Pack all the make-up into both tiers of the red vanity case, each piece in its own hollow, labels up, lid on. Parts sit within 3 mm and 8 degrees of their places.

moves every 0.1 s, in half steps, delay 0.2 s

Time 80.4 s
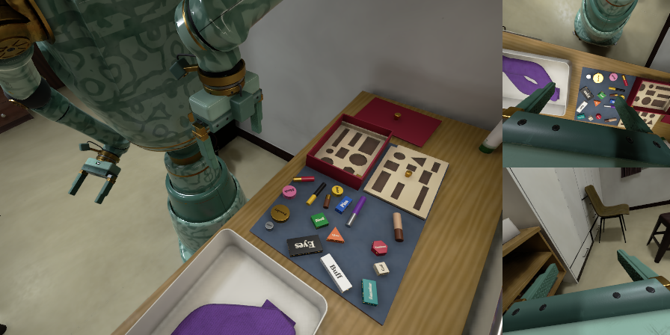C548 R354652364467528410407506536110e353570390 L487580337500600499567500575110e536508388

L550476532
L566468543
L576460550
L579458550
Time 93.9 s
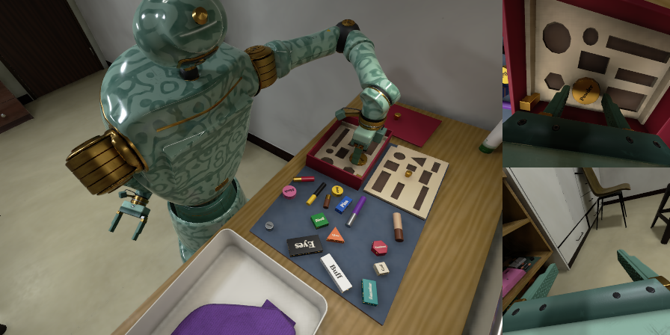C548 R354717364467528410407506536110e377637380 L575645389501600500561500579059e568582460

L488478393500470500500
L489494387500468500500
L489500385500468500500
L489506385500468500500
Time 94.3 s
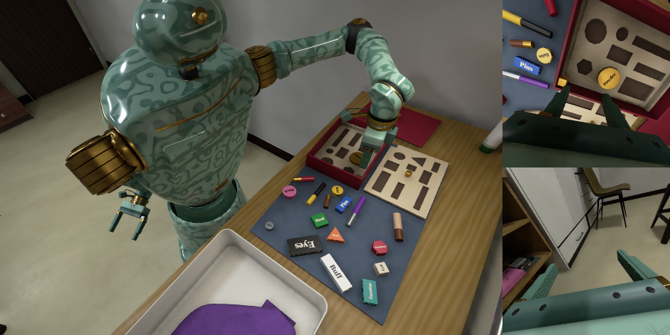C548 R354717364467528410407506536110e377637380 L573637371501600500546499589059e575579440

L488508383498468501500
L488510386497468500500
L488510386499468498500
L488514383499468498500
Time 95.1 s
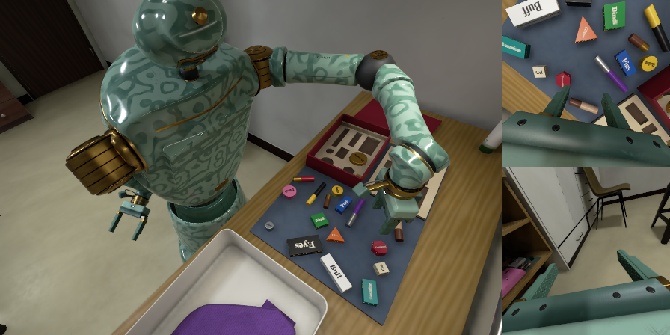C548 R354717364467528410407506536110e377637380 L568641324500600501503499600059e568583393

L501524484
hold
L502502499499500498500
hold
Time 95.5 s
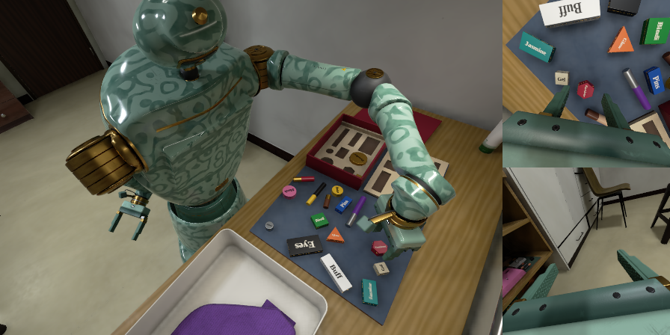C548 R354717364467528410407506536110e377637380 L567647316499600500495500600059e566586388

hold
L501500502500500500486
hold
hold
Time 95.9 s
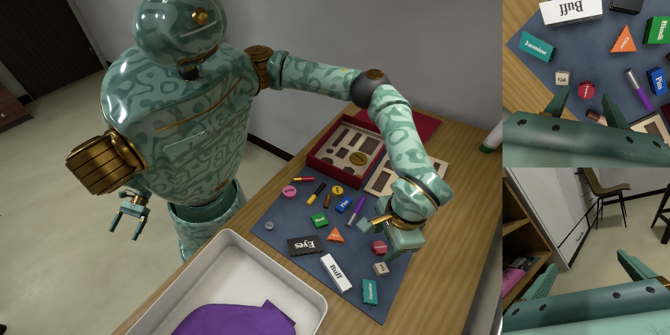C548 R354717364467528410407506536110e377637380 L567647316500600500495500600059e566586388

hold
L498498501
hold
L500504500500498500500
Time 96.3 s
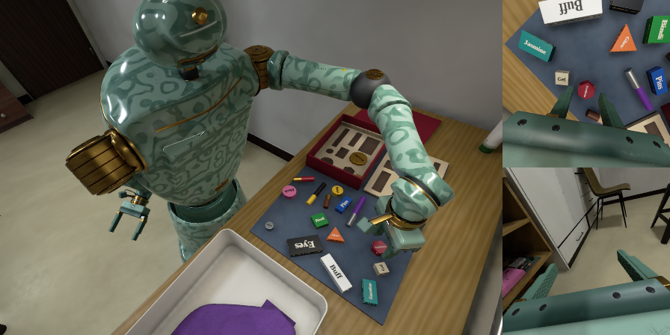C548 R354717364467528410407506536110e377637380 L567647316500600500495500600045e566586388

L503512500499494498500
L503522500499494498500
L500526500500496500500
L498522501
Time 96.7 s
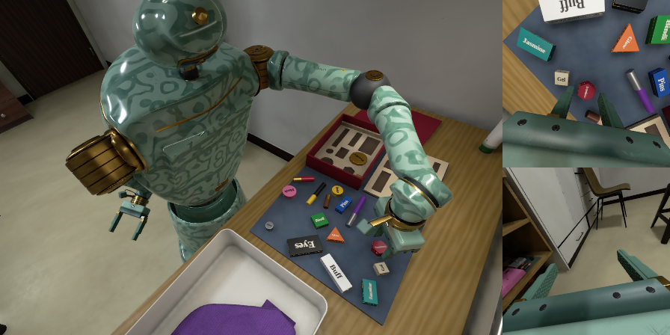C548 R354717364467528410407506536110e377637380 L568649316500600500492500600045e566587388

L500510500
hold
hold
hold
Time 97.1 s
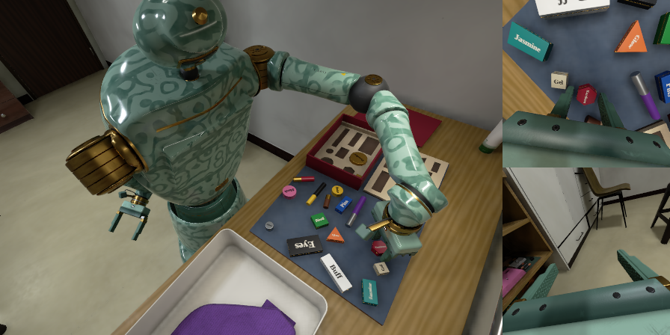C548 R354717364467528410407506536110e377637380 L568652316500600500491500600045e566590388

L498498501500500500481
hold
hold
hold
hold
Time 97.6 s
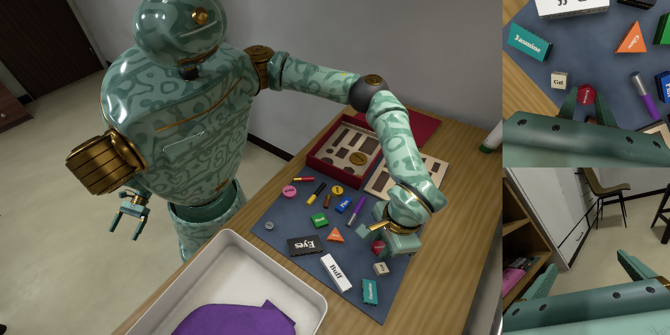C548 R354717364467528410407506536110e377637380 L568652316500600500491500600031e566590388

L500500500500500500493
L500500500500500500504
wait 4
L500484503500498500500
L500468513500496500500
L498452537500486500500
L494444565500476500500
L495450585500468500500
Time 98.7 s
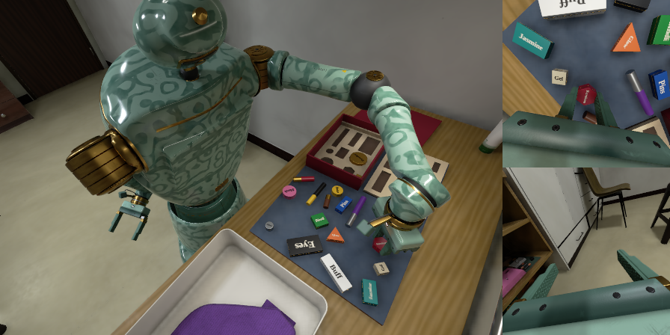C548 R354717364467528410407506536110e377637380 L568648318500600500489500599031e566588389

L494462598501466502500
L494472603501464502500
L492478605501462502500
L494482603501462502500
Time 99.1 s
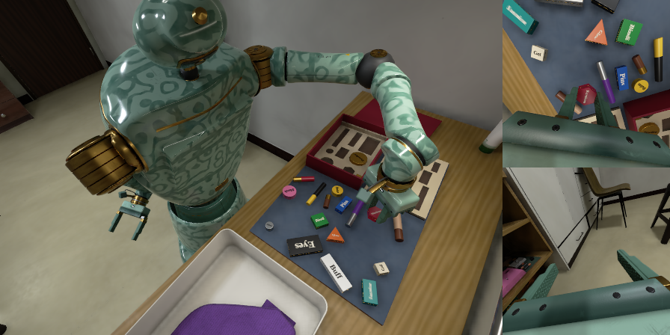C548 R354717364467528410407506536110e377637380 L567639335500600499467501594031e573583406

L494484603503462500500
L492488602503462500500
L492492602500462500500
L493506599500464500500
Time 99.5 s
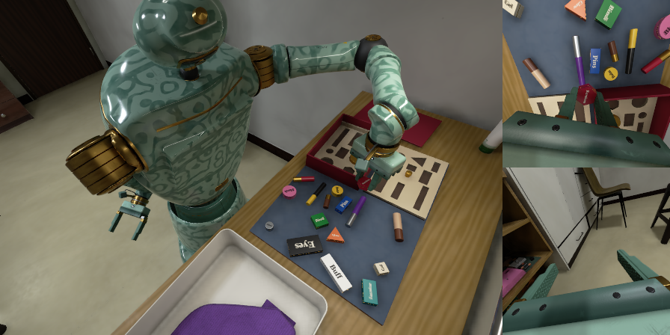C548 R354717364467528410407506536110e377637380 L566636357501600499443501582031e576582426

L495520592501466502500
L496540566501474502500
L496554538501486502500
L497550515
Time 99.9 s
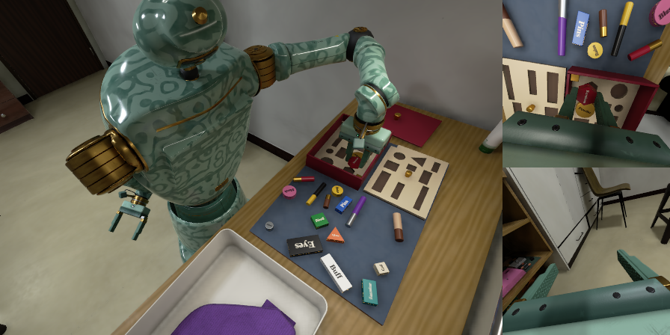C548 R354717364467528410407506536110e377637380 L565638376500600499424501565031e574584447

L501534504
L500516500
hold
hold
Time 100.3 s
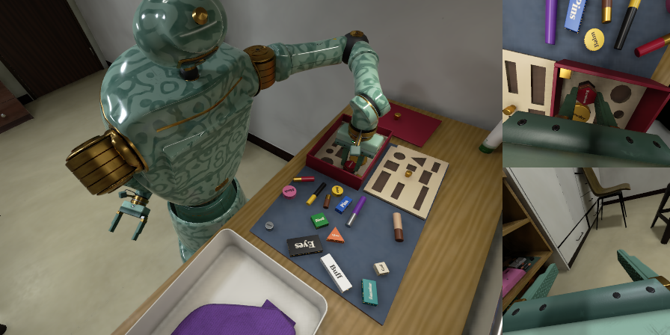C548 R354717364467528410407506536110e377637380 L565647379500600500422500563031e572589451

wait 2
L500502500
L500508500
L500514500
L500516500
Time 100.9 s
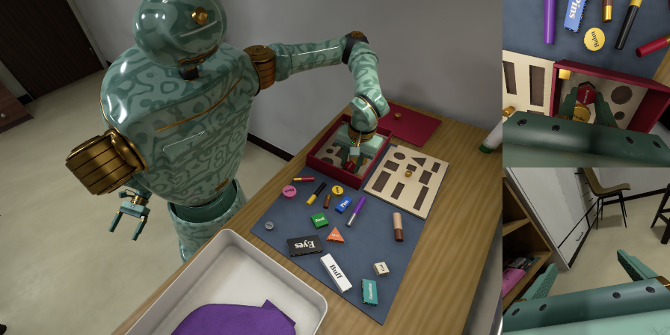C548 R354717364467528410407506536110e377637380 L565648379500600499422500563031e572589451

L498514501
L498510501
hold
hold
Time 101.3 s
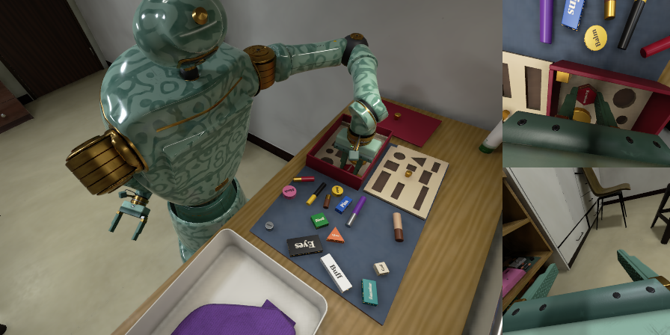C548 R354717364467528410407506536110e377637380 L565651379500600499422500563031e572590451

hold
hold
L500500500500498500526
hold
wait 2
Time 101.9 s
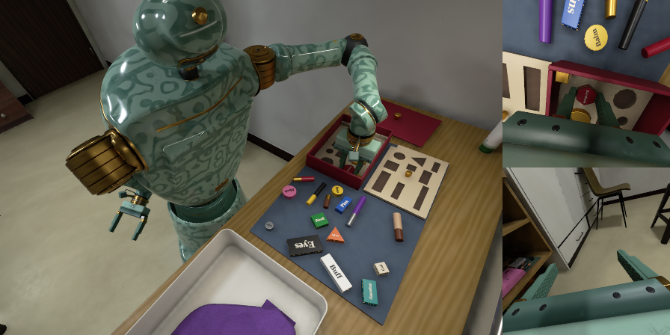C548 R354717364467528410407506536110e377637380 L565652379500600499422500562051e572590451

L500496500
L500482500
L499464498500502500500
L493442490500504500500
L484432479502508499500
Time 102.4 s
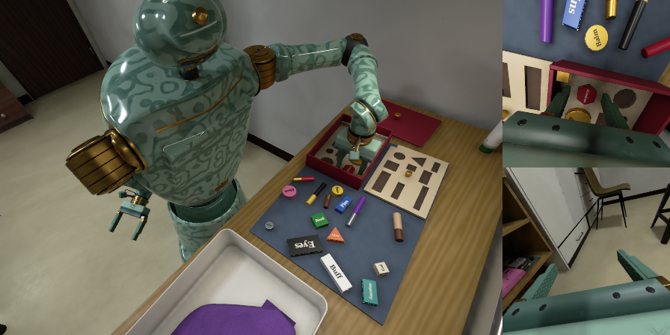C548 R354717364467528410407506536110e377637380 L565649379500600499422500562057e572589451

L465444451502518499500
L448466426500526500500
L438488409500532500500
L434502407500534500500
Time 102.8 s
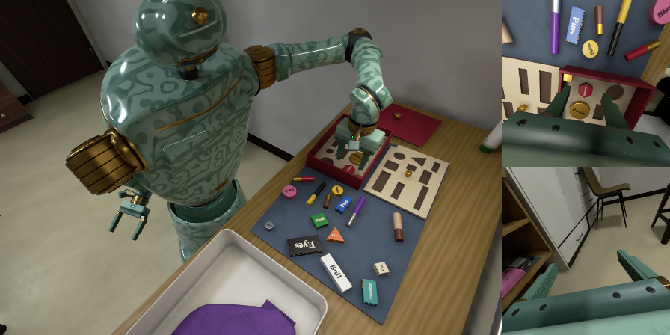C548 R354717364467528410407506536110e377637380 L560638372501600500428501569057e575584440

L434510407500536500500
L435514406498536501500
L436518408498534501500
L435518409498534501500
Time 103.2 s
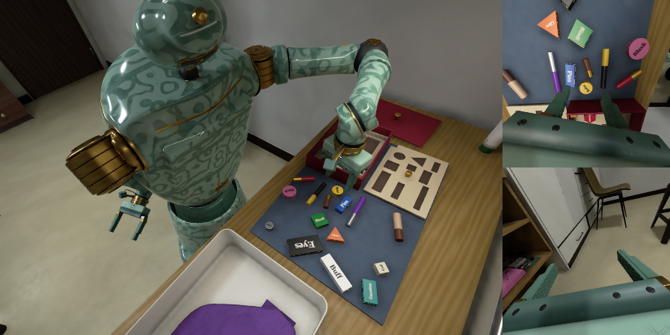C548 R354717364467528410407506536110e377637380 L548638355501600500444500583057e576584422

L434518407499534498500
L435520406499534498500
L440522412498532501500
L448522426498526501500
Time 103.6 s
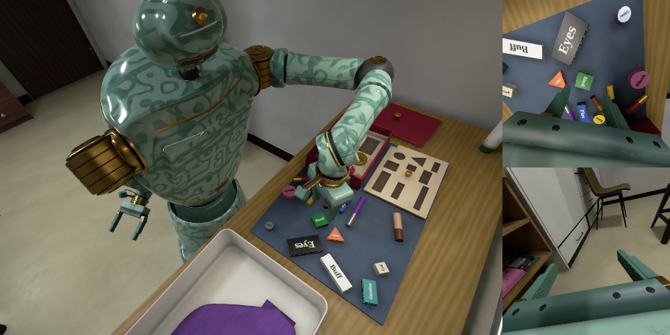C548 R354717364467528410407506536110e377637380 L534641336501600500466500594057e571585398

L465520448498518501500
L480516470497512500500
L493510488
hold
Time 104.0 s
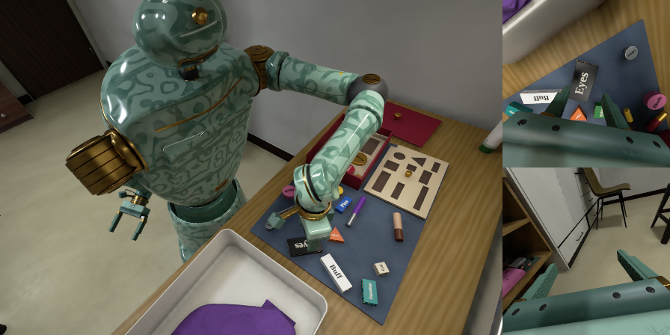C548 R354717364467528410407506536110e377637380 L523645321501600501485499599057e562586382

hold
hold
hold
L500508500
L500518500500502500500
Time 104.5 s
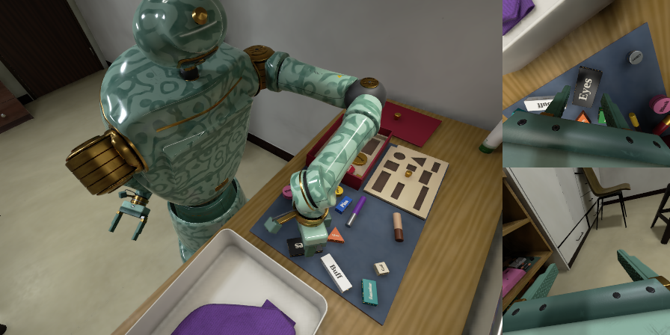C548 R354717364467528410407506536110e377637380 L522647319501600499487501599057e561587381

L500526500
L499526498
L499516498
L500506500
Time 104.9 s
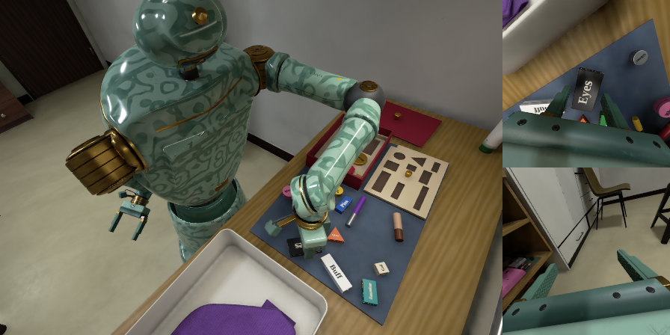C548 R354717364467528410407506536110e377637380 L522651319501600500488500599057e561589381

hold
hold
L500498500500500500481
hold
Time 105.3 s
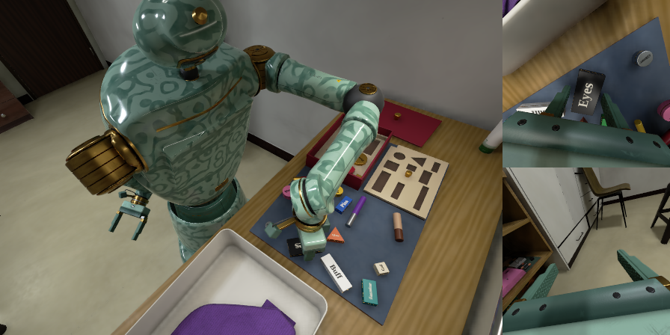C548 R354717364467528410407506536110e377637380 L522652319501600499488501599057e560590380

hold
L498500501500500500493
hold
L500498500500500500504
hold
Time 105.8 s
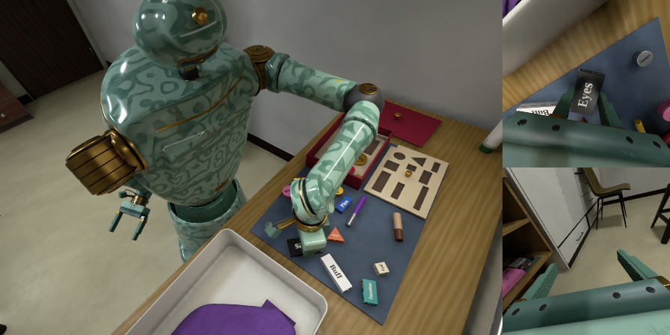C548 R354717364467528410407506536110e377637380 L522652319501600499488501599042e560590380

hold
L498500501
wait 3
L500484500
L502466503
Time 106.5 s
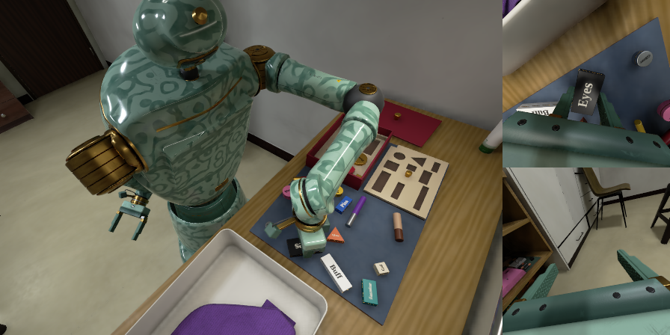C548 R354717364467528410407506536110e377637380 L522652319501600499488501599042e560590380

L511446514500496500500
L524436532500492500500e523468533
L540442555500486500500e537474558
L555458574501482502500
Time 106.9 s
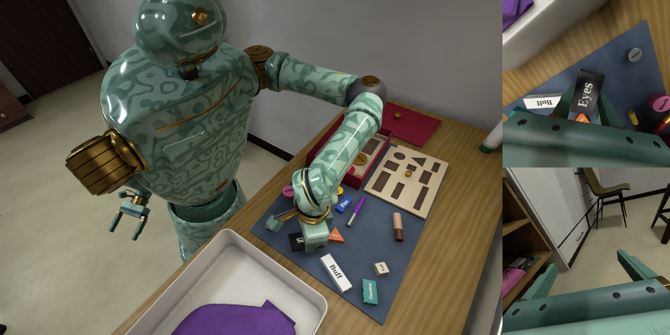C548 R354717364467528410407506536110e377637380 L524645321501600499486501599042e562586382

L562474584503478500500
L564484590502478499500
L564492590502478499500
L566494588500478500500
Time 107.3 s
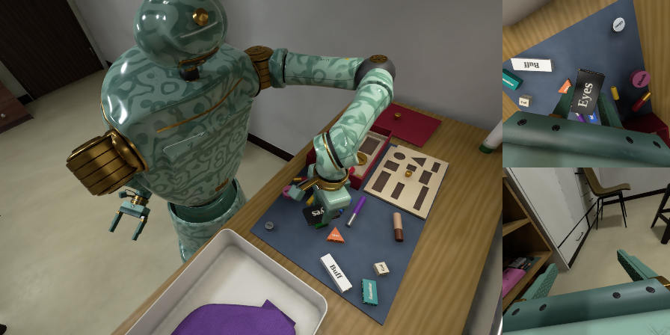C548 R354717364467528410407506536110e376637380 L535637336500600499473501596042e570582397

L566496588501478502500
L566496588503478500500
L566496588502476499500
L566496588502476499500
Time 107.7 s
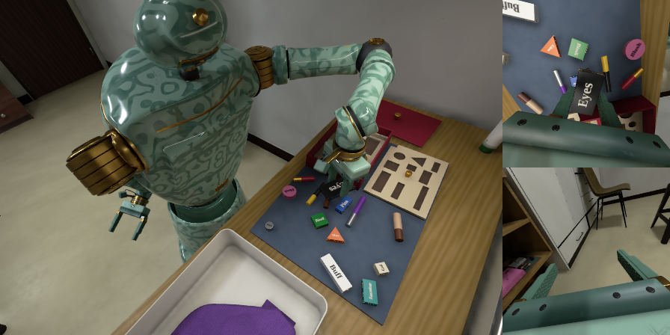C548 R354717364467528410407506536110e376637380 L551635356500600499457501590042e576581424

L565496591502478499500
L566496588502478499500
L566496588502478499500
L564496587500478500500
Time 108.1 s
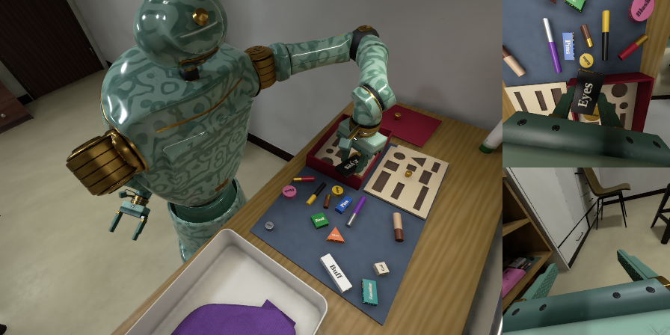C548 R354717364467528410407506536110e376637380 L564635374501600499443501582042e574581446

L564498587500478500500
L566504588502478499500
L563514585502478499500
L559524580502478499500
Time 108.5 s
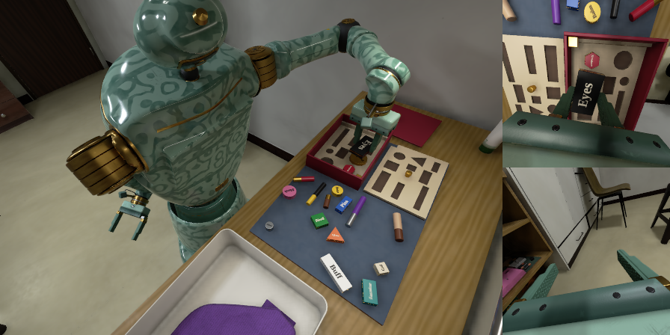C548 R354717364467528410407506536110e376637380 L576634390501600499432501573042e569582461

L546542563502484499500
L530552540502490499500
L515548519
L505534506500498500500
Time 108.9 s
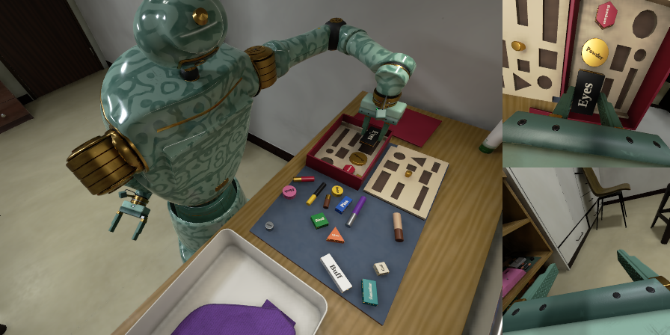C548 R354717364467528410407506536110e376637380 L587641405501600500423501564042e562585472

hold
L499504498
hold
hold
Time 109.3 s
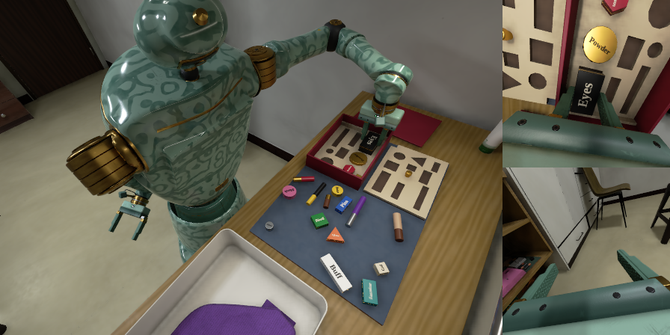C548 R354717364467528410407506536110e376637380 L589647406501600500422501562042e561587473

L499502498
L499508498
L499514498
L500518500
L498514501
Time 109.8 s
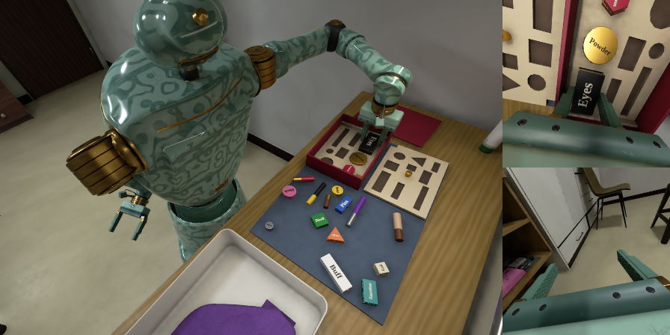C548 R354717364467528410407506536110e376637380 L588649406501600500422501563042e561587473

L498510501
hold
hold
hold
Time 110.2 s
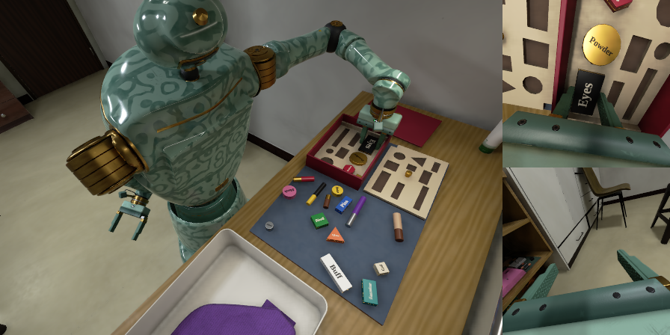C548 R354717364467528410407506536110e376637380 L588651406501600500422501563042e561587473

L500498500500500500510
L500498500500500500506
hold
hold
L500490500
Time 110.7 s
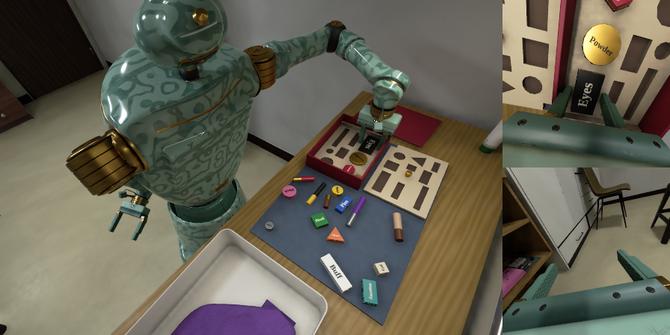C548 R354717364467528410407506536110e376637380 L588651406501600500422501563049e561587473

L500474500
L496452495
L490430487500498500500
L474430467500496500500
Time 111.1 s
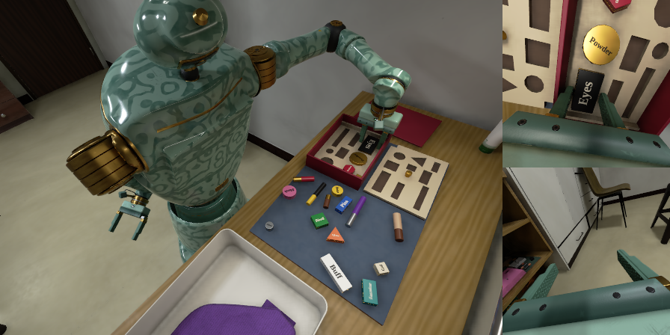C548 R354717364467528410407506536110e376637380 L588649406501600500422501563048e561587473

L456446436500492500500
L444472414500488500500
L440490405501488502500e543490421
L442500401501488502500e542490410
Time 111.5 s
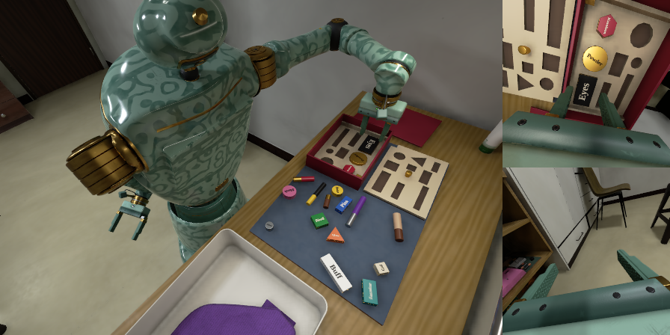C548 R354717364467528410407506536110e376637380 L582635397501600500419501559048e566584465

L445504399500488500500e537492401
L448508396498486501500e532502397
L452510395498486501500
L457510392498488501500
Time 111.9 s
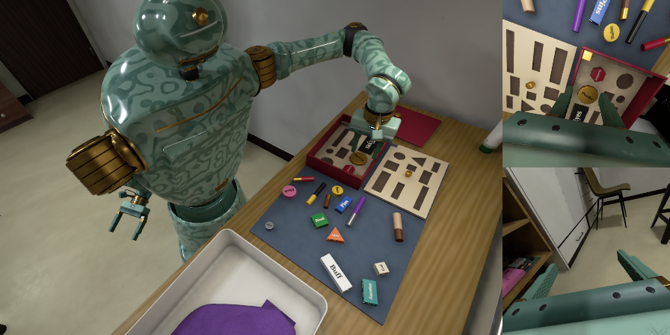C548 R354717364467528410407506536110e377637380 L570635376501600501414501552048e574583445

L461508391497488500500
L465510388497488500500
L469510388499488498500
L475510386499488498500
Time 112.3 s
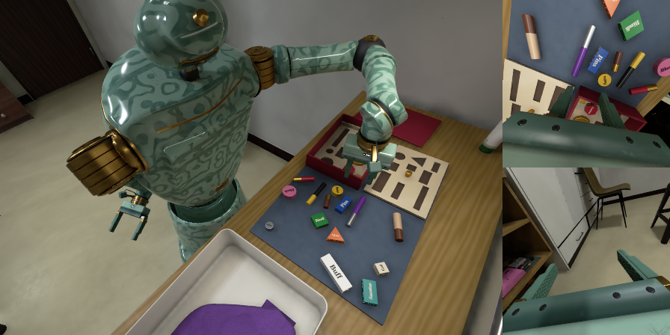C548 R354717364467528410407506536110e376637380 L562637356501600501410500544048e576584427

L479510385497488500500
L484510384498488501500
L488508383498488501500
L491510383497488500500
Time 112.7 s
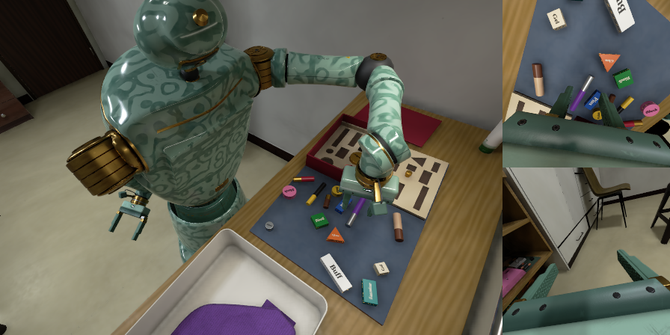C548 R354717364467528410407506536110e376637380 L556639333501600501407500536048e573586403

L497512384497486500500
L502516388499488498500
L506518397498490497500
L506520420496492498500
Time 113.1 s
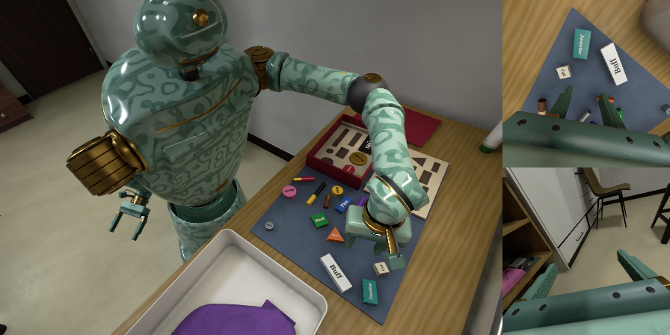C548 R354717364467528410407506536110e376637380 L553641309500600501404499528048e561586381

L505520451496494498500
L506516478
L507510492
L503502498
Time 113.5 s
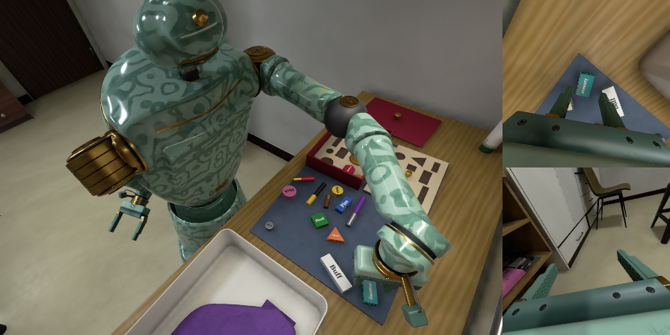C548 R354717364467528410407506536110e376637380 L553645292500600500402500522048e545588364

hold
L501498502500500500500
hold
hold
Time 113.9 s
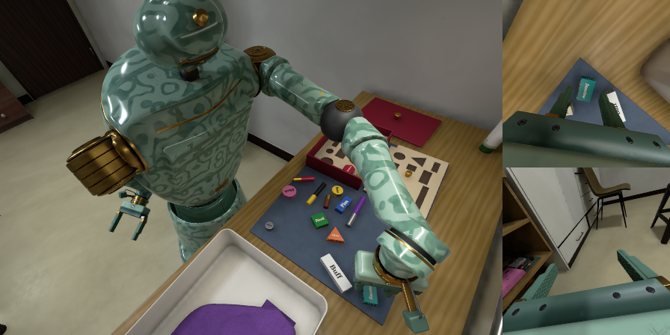C548 R354717364467528410407506536110e376637380 L554647291501600500402501521048e543589363

L500508500
L500518500500498500500
L500526500
L500526500
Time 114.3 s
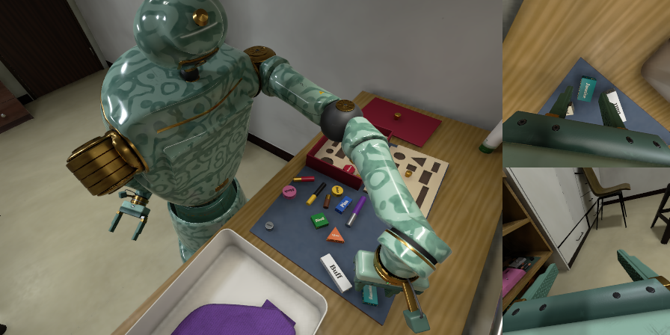C548 R354717364467528410407506536110e376637380 L554648291500600500402500521048e543590363

L501518502
hold
hold
L498498501
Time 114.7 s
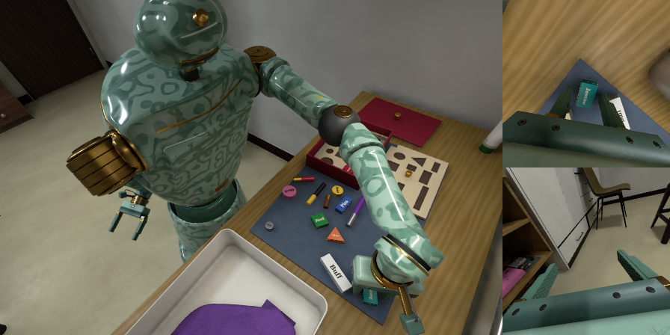C548 R354717364467528410407506536110e376637380 L554652291500600500402500521048e543592363

hold
hold
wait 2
L500500500500500500475
hold
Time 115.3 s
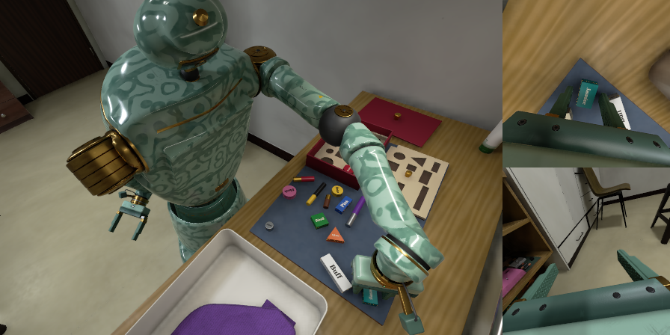C548 R354717364467528410407506536110e376637380 L554652292500600500402500520048e543592363

hold
L498500501500500500494
hold
L500500500500500500494
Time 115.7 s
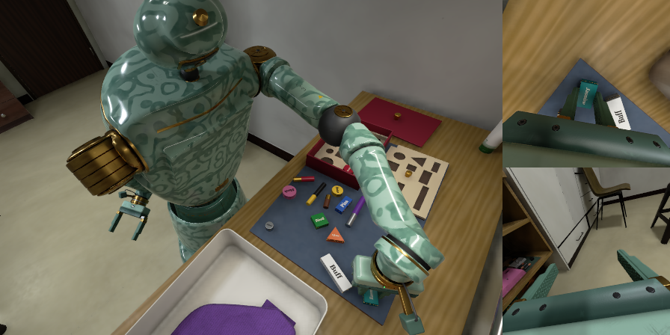C548 R354717364467528410407506536110e376637380 L554652292500600500402500520027e543592363

hold
hold
L499484506
L501466514500502500500
